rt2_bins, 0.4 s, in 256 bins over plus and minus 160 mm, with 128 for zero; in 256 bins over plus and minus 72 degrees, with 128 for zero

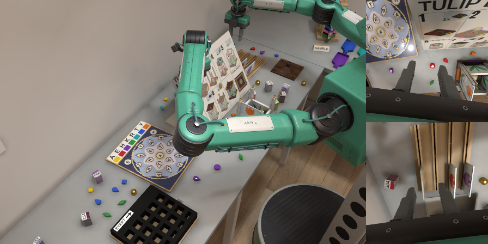R 780 -58 160, -1 0 -100, -93 -37 1, 40. L 503 397 261, -1 1 -100, 7 -100 -1, 40. Base. Camera -318 1025 1176, 56 -39 -73, -58 -82 -1

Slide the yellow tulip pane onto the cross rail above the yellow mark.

0 141 127 95 128 127 119 163 128 128 128 128 128 128 162 128 128 128
